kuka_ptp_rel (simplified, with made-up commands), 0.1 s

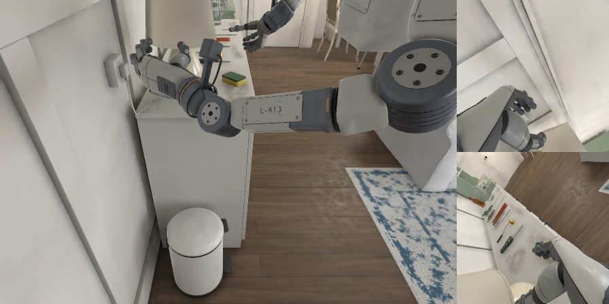R joints -12 73 -37 129 -6 -96 -129, 319 -419 1085, 86 -41 -31, -51 -67 -54, 93, tips 15 -7 124, 21 101 125, 4 101 126, -13 102 122, -28 101 104. L joints 28 48 -54 82 17 36 131, 498 93 1192, 5 -98 19, -100 -6 -4, 49, tips 15 -15 125, 21 -77 125, 4 -80 125, -12 -80 122, -27 -82 109. Torso joints 796. Camera 384 665 1360, -2 -80 -60, -100 2 2

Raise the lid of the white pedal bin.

R: PTP_REL {A1 0.23, A2 -0.73, A3 1.37, A4 -0.93, A5 2.42, A6 0.50, A7 2.18}
R: GRIP(93.0)
L: PTP_REL {A1 -1.08, A2 0.16, A3 -0.18, A4 1.42, A5 0.64, A6 -1.73, A7 0.12}
L: GRIP(47.1)
L: SET_thumb({thumb_x 0.0, thumb_y 7.4, thumb_z 1.1})
L: SET_index({index_x 0.0, index_y -4.6, index_z 1.0})
L: SET_middle({middle_x 0.0, middle_y -2.2, middle_z 0.3})
